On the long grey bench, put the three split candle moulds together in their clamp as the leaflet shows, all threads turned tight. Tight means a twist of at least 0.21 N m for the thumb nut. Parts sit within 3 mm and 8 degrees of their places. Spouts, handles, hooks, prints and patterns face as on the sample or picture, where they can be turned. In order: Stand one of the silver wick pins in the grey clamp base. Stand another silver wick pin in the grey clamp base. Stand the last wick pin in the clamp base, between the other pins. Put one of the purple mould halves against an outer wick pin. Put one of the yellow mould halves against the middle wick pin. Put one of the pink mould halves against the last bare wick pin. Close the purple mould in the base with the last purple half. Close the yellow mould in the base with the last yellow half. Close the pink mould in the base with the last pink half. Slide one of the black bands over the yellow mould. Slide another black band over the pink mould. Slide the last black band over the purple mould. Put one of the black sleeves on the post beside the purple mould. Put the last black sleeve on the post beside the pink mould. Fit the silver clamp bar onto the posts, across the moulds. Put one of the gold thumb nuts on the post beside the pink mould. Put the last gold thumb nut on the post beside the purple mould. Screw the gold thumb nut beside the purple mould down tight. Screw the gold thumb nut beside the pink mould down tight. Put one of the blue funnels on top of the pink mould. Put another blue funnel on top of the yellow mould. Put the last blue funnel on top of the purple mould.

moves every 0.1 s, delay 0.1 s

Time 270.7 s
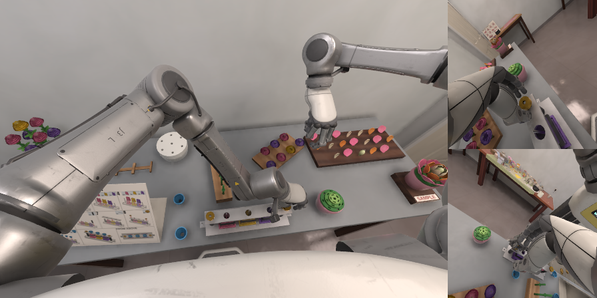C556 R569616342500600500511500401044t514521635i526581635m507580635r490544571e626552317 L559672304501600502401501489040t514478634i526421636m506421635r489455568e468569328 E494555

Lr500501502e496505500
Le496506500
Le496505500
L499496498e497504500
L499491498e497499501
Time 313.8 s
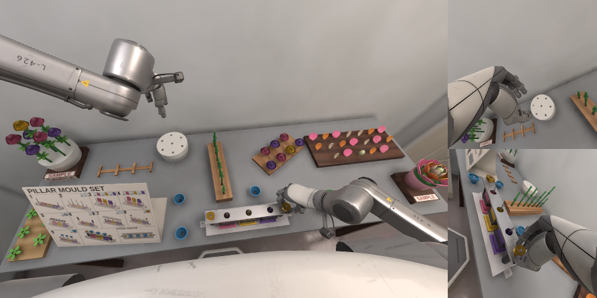C556 R559673305500600500425500567023t515531634i526570636m507569635r489547560e640605232 L452606363500600499528500404040t514477634i525421636m506421635r489457571e385515307 E494555

R499500498500492500500t500499500i500501500m500501500e500500505
R499500498500484500500m500501500
R499500499500476500500t500498500i500502500m500502500
R500499499500464500500t499494500i500506500m500506500r500499503
R501499500500453500500t499496500i500505500r500498506
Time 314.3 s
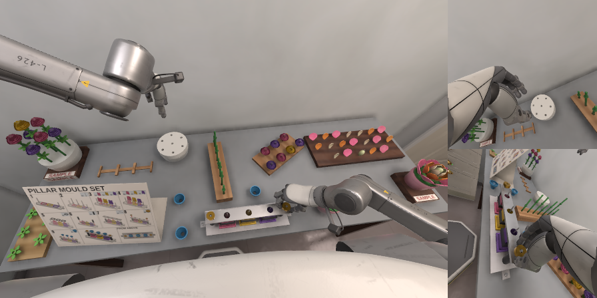C556 R559674304500600500409500542028t515528634i526572636m507573636r489547560e643603239 L452607363500600500528500404040t514477634i525421636m506421635r489457571e385516308 E494555

R501499501500448500500r500497507
R499499500499447500500m500500499r500498507
R498498499499446500500m500499500r500499505
R498498499499446500500i499499499m500499500
R499499500499446500500
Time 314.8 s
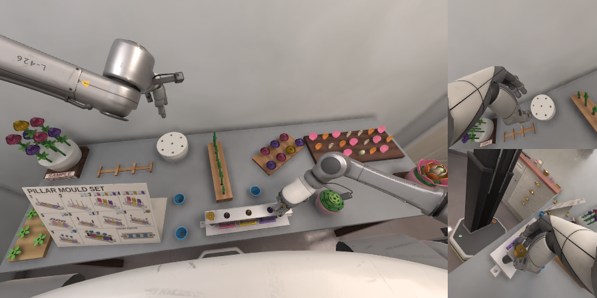C556 R559674304500600501414501449036t514525634i526577636m507576635r489543570e641601265 L452607363500600500528500404040t514477634i525421636m506421635r489457571e385515307 E494555

R499499500499446500500r500500501
R499498500499446499500
R499498499500447499500
R498499499500446499500
R498499499500449499500e471494547
